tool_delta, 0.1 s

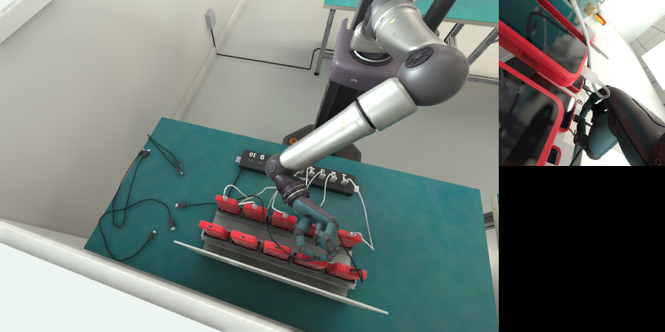R 116 542 40, -22 -4 -97, 97 -6 -22, 1, tips 17 34 106, 19 57 110, 6 45 63, -10 43 56, -22 41 51. Base. Camera 754, -5 89 45, 100 6 0

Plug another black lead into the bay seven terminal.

R497500499500500500499t503519487i503480486m500500500r500500500l500500500 B500500500
